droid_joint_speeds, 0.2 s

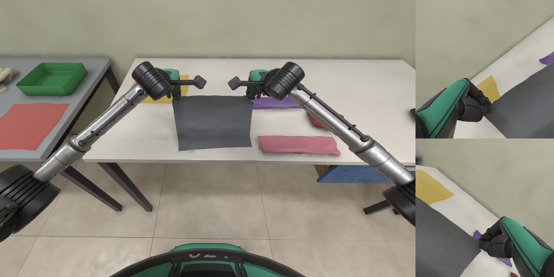R joints 43 38 -45 108 17 -71 49, 580 -147 980, 27 0 -96, 96 1 27, 0, tips 17 47 124, 23 54 127, 6 47 126, -12 46 122, -28 49 109. L joints 43 30 -45 106 11 -76 50, 580 106 983, 28 0 -96, -96 -1 -28, 0, tips 15 -41 125, 22 -50 126, 5 -48 126, -12 -47 122, -27 -49 109. Torso joints 310. Base. Head 0 49. Camera 104 0 1359, 61 0 -79, 0 -100 0

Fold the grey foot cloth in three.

[-0.01, -0.07, -0.04, -0.19, -0.06, 0.14, -0.02, 1.00, 0.000, 0.000, 0.000, 0.000, 0.000, 0.000, 0.000, 0.000, 0.000, 0.000, 0.000, 0.000, 0.000, 0.000, 0.000, -0.01, -0.04, -0.02, -0.17, -0.04, 0.15, -0.01, 1.00, 0.000, 0.000, 0.000, 0.000, 0.000, 0.000, 0.000, 0.000, 0.000, 0.000, 0.000, 0.000, 0.000, 0.000, 0.000, 0.000, 0.000, 0.000, 0.00, 0.00, 0.00]
